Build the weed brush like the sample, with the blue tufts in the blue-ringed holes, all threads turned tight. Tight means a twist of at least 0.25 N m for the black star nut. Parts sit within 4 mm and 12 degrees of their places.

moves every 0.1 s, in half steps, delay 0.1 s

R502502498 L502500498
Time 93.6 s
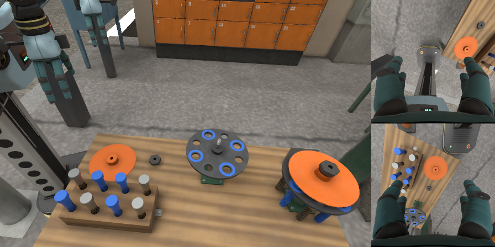C544 R415571364500600500468500595112t519434631i519566631m481566631r481434631e355529318 L416568443500600500532500405111t519566631i519434631m481434631r481566631e368528500

hold
R506502495506498499500
R511504491512494499500
R519508484522490500500e508546475
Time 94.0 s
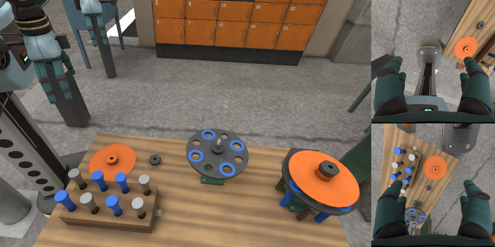C544 R415571364500600501467499594112t519434631i519566631m481566631r481434631e356529318 L416568443500600500532500405111t519566631i519434631m481434631r481566631e368528500

R528514481532484499500e515568466
R539522484540476498500e529590463
R550530493544468496500e541604466
R559540509546458496500e560610476
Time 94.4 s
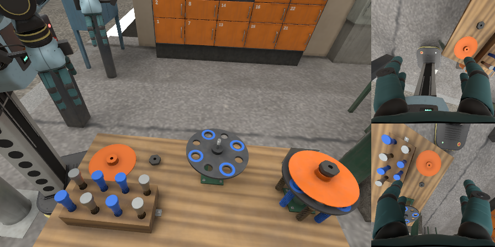C544 R420573362500598520458482589112t519434631i519566631m481566631r481434631e357539313 L416568443500600500532500405111t519566631i519434631m481434631r481566631e368527500

R567546532546446494500e581610491 L502502500
R574546560541436490500e603600509
R576542587533426487500e621586531
R575534612525418484500e633558554 Le500500500
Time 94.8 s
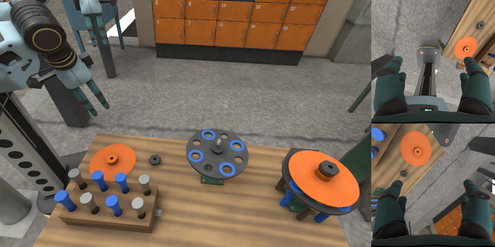C544 R430580368493590543433463565112t519434631i519566631m481566631r481434631e369557311 L416568443500600500532500405111t519566631i519434631m481434631r481566631e368528500

R570522628512414479500e637526572 Le500500500
R565506635499412472500e633488590
R558492631485412467500e620454599
R551480614477420464500e598428602
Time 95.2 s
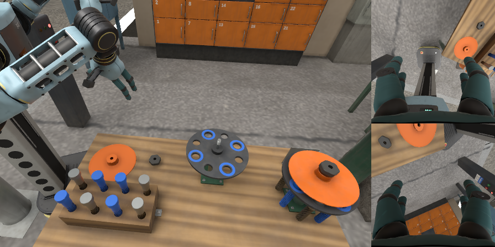C544 R442583388481588543408469523112t519434631i519566631m481566631r481434631e391564321 L416568443500600500532500405111t519566631i519434631m481434631r481566631e368527500

R545468592468428463500e571412598
R540460569464440463500e547400592
R536452547463450465500e526400582
R533452527465462467500e510408569
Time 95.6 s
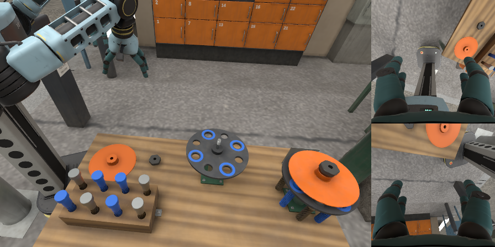C544 R449579403486597520402488487112t519434631i519566631m481566631r481434631e406551338 L416568443500600500532500405111t519566631i519434631m481434631r481566631e368528500

R525454514469472473500e501426554
R519464506476482480500e496446539
R512476501485490487500e496466524
hold
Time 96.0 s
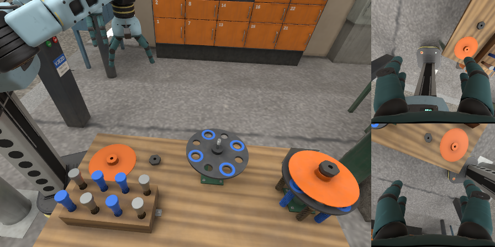C544 R454572405498600502404498473112t519434631i519566631m481566631r481434631e407538348 L416568443500600500532500405111t519566631i519434631m481434631r481566631e368528500

R502496496498498496500
R500498496
hold
R500500498
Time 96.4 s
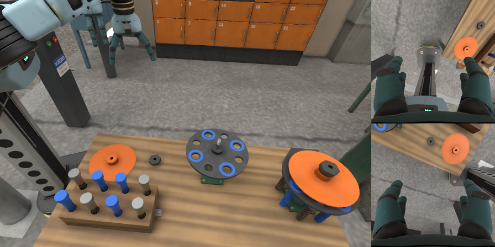C544 R454571405500600500404500471112t519434631i519566631m481566631r481434631e406536349 L416568443500600500532500405111t519566631i519434631m481434631r481566631e368528500

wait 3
R499502494
hold
hold
R500500496
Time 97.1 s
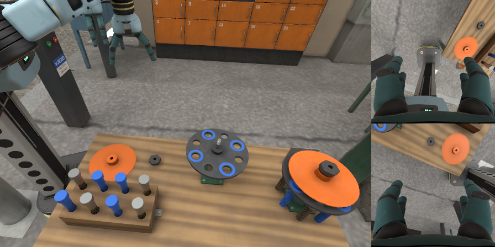C544 R454571405500600500404500471112t519434631i519566631m481566631r481434631e406536349 L416568443500600500532500405111t519566631i519434631m481434631r481566631e368528500

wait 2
B501502498
B504509490
B511521476
B518533461
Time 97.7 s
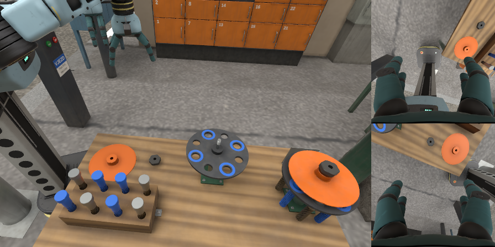C544 R454571404500600500404500472112t519434631i519566631m481566631r481434631e406536349 L417568443500600500531500405111t519566631i519434631m481434631r481566631e369528501

B524543450
B527550443
B528552441
B528550442
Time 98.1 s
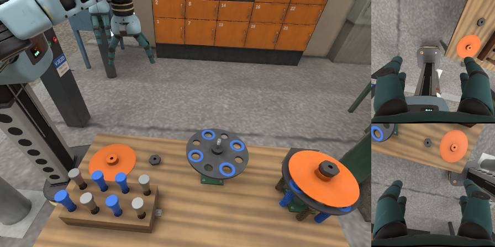C544 R454571404500600500401500486112t519434631i519566631m481566631r481434631e398536357 L422568448500600500517500402111t519566631i519434631m481434631r481566631e383527513

B525544448
B519536458
B512524472
B506511487
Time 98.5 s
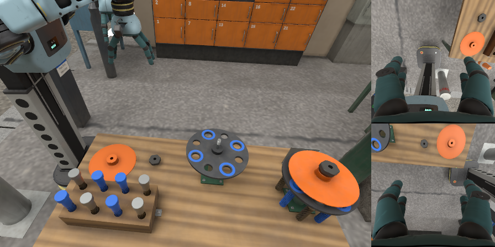C544 R454572405500600500400500502112t519434631i519566631m481566631r481434631e389536366 L429569453500600500502500400111t519566631i519434631m481434631r481566631e400527522

B503503495
B505503494
B510507487
B515512480
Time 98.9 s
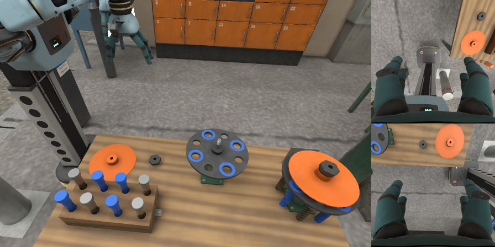C544 R453571403500600500400500505112t519434631i519566631m481566631r481434631e389536367 L430568452500600500499500400111t519566631i519434631m481434631r481566631e404527523

B520516474
B525519469
B530522463
B533524457
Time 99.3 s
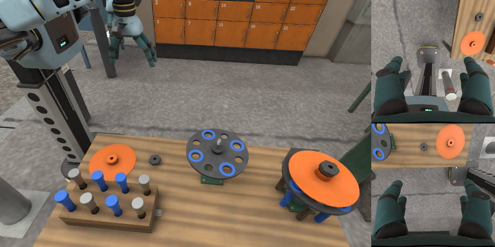C544 R456571401500600500401500513112t519434631i519566631m481566631r481434631e390536370 L437568452500600500491500400111t519566631i519434631m481434631r481566631e417527524

B537527452
B541529448
B545532444
B548534440
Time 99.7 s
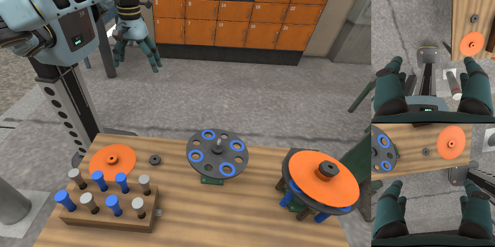C544 R461571394500600500404500527112t519434631i519566631m481566631r481434631e391536373 L449568447500600500477500403111t519566631i519434631m481434631r481566631e439527522

B550536437
B553537434
B555538431
B557539428
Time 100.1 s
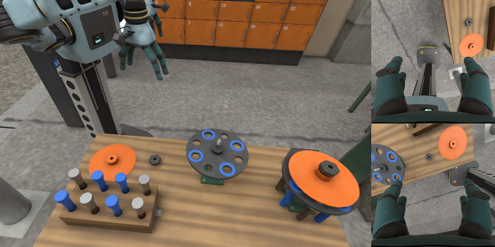C544 R467571385500600500410500544112t519434631i519566631m481566631r481434631e394536377 L465568439500600500459500409111t519566631i519434631m481434631r481566631e470527514

B559540427
B560541426
B560541425
B559541425
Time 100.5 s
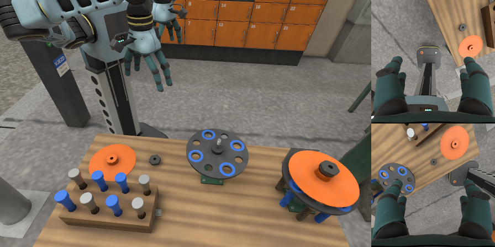C544 R471571373500600500422500563112t519434631i519566631m481566631r481434631e397536381 L481568426500600500440500420111t519566631i519434631m481434631r481566631e502527498

B559541426
B559541427
B558540428
B556539430
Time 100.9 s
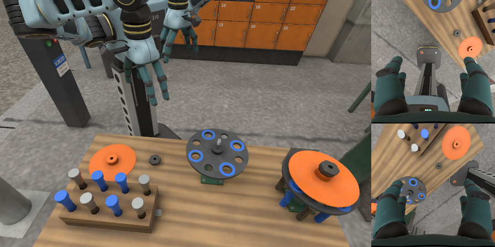C544 R472571360500600500439500579112t519434631i519566631m481566631r481434631e402536385 L494568409500600500423500436111t519566631i519434631m481434631r481566631e530527475

B554537433
B551536436
B548534439
B546532442
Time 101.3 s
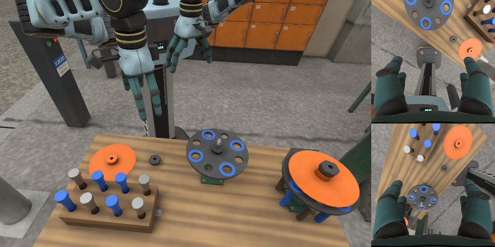C544 R470571348501600500456500590112t519434631i519566631m481566631r481434631e407536387 L501568392500600500412500453111t519566631i519434631m481434631r481566631e551527449

B543530447
B539528452
B534525456
B530522461
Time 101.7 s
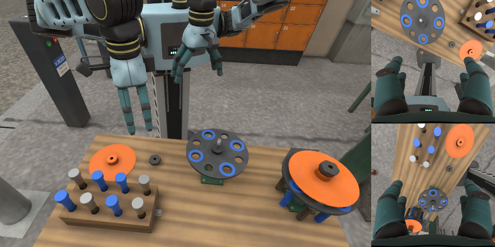C544 R469572338500600500471500596112t519434631i519566631m481566631r481434631e412536387 L507569376499600500405500468111t519566631i519434631m481434631r481566631e564527425

B525519467
B521516473
B516513479
B512509485
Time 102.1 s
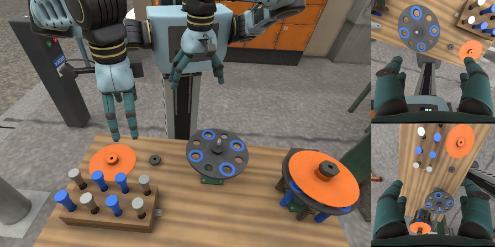C544 R464571334501600500482500598112t519434631i519566631m481566631r481434631e414536388 L506568367500600500402500478111t519566631i519434631m481434631r481566631e570527409

B507505490
hold
hold
hold
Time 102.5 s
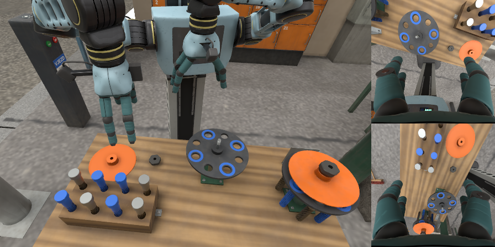C544 R464571331500600500485500599112t519434631i519566631m481566631r481434631e415536388 L507569364500600500402500481111t519566631i519434631m481434631r481566631e571527404

hold
hold
hold
hold
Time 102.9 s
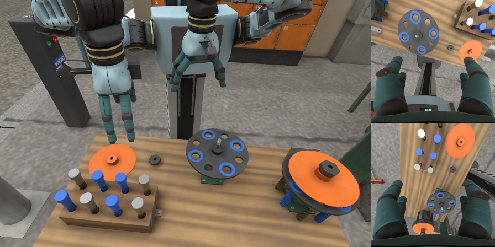C544 R464571332500600500485500599112t519434631i519566631m481566631r481434631e415536388 L507568364500600500402500481111t519566631i519434631m481434631r481566631e571527404

hold
hold
hold
hold
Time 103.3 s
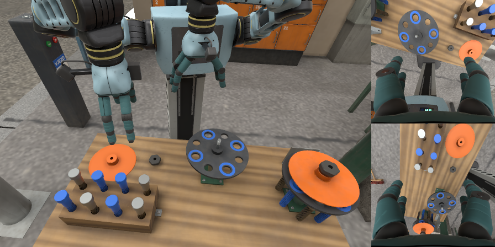C544 R464571332500600500485500599112t519434631i519566631m481566631r481434631e415536388 L507568364500600500402500481111t519566631i519434631m481434631r481566631e571527404

R504522502t500507500i500493500m500493500r500507500 L523500512
R506548499t500512500i500488500m500488500r500512500 L546500522
R508584499t500511500i500489500m500489500r500511500 L580498537
R512608497500502500500t500511499i500489499m500489499r500511499 L603498547
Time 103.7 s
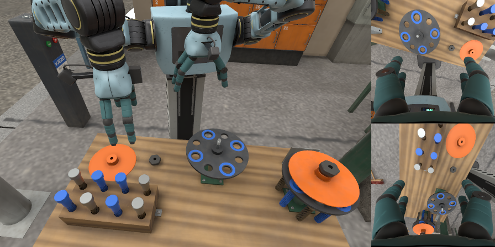C544 R464574332500600500485500599103t519441632i519560632m481560632r481440632e414537387 L509568365500600500402500481111t519566631i519434631m481434631r481566631e574527405

R514626497t500511500i500489500m500489500r500511500 L619498553
R514634497t500511500i500489500m500489500r500511500 L626500557
R512636497t500512500i500488500m500488500r500512500e499542486 L626500557e614512556
R510636497498502500500t500512500i500489500m500489500r500511500e503540484 L626500557e608516564
